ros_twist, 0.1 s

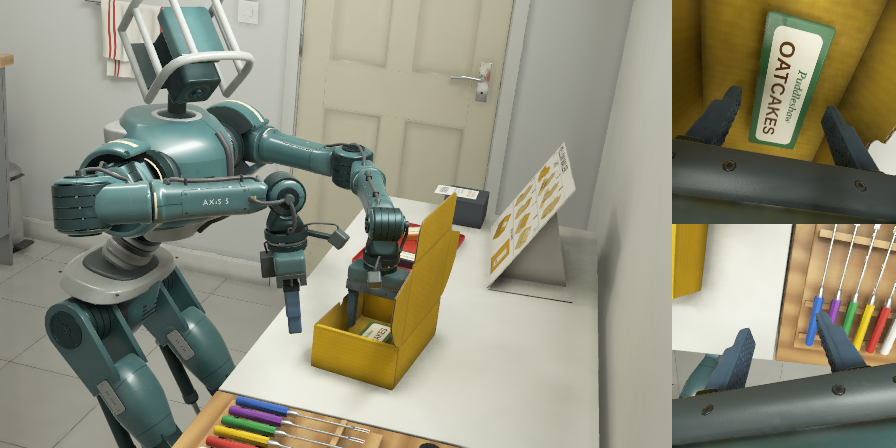R 455 -335 963, 17 -1 -99, 46 -89 8, 60. L 516 -77 849, 0 0 -100, -100 4 0, 78. Base. Camera 930 -1521 1609, -31 88 -35, 93 36 9

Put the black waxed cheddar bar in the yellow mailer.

right_twist: {linear: {x: 0.000, y: 0.000, z: 0.000}, angular: {x: 0.00, y: 0.00, z: 0.00}}
right_gripper: {position: 0.060}
left_twist: {linear: {x: -0.011, y: 0.068, z: 0.217}, angular: {x: 0.00, y: -0.01, z: 0.18}}
left_gripper: {position: 0.078}
cmd_vel: {linear: {x: 0.000, y: 0.000}, angular: {z: 0.00}}
